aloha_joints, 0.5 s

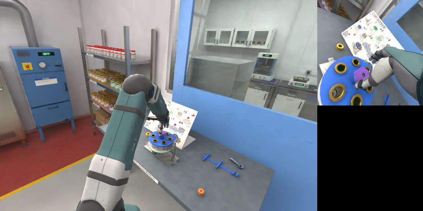R joints 31 34 98 5 0, 615 -320 176, 8 -5 -100, 85 -51 10, 83, tips 22 -5 124, 21 93 125, 4 93 126. Torso joints 718. Base. Camera -208 -69 729, 89 -22 -40, -22 -97 5
[0.546, 0.593, 1.716, 0.089, -0.006, 0.86, 0.022, -0.005, 0.124, 0.021, 0.093, 0.125, 0.004, 0.093, 0.126, 0.718, 0.000, 0.000, 0.000]

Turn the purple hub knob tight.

[0.528, 0.599, 1.702, 0.095, 0.001, 0.68, 0.019, 0.011, 0.125, 0.021, 0.094, 0.125, 0.004, 0.094, 0.126, 0.718, 0.000, 0.000, -0.001]
